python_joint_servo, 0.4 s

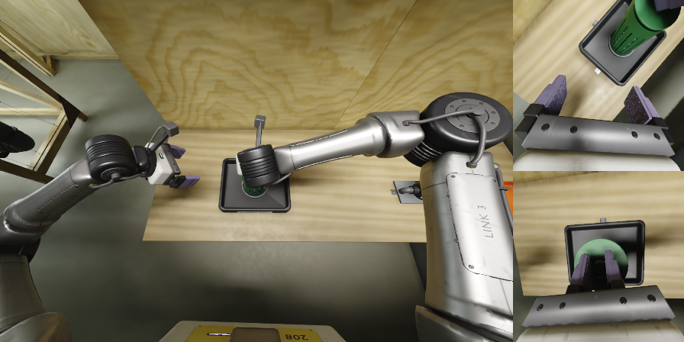R joints 95 17 -102 120 -122 82 100, 457 14 258, 51 7 -86, 14 -99 0, 23. L joints 44 61 -42 133 -104 73 5, 426 212 268, 31 -48 -82, -83 -55 1, 94. Torso joints 367. Base. Head 2 66. Camera 219 2 713, 41 1 -91, 3 -100 0
right.servo_j([1.661, 0.302, -1.781, 2.095, -2.134, 1.436, 1.745])
right.gripper.move(0.023)
left.servo_j([0.762, 1.066, -0.731, 2.320, -1.818, 1.277, 0.083])
left.gripper.move(0.094)
torso.move(0.367)
base.move(0.000, 0.000, 0.000)
head.move(0.027, 1.151)

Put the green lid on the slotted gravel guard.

right.servo_j([1.649, 0.299, -1.789, 2.092, -2.149, 1.434, 1.750])
right.gripper.move(0.039)
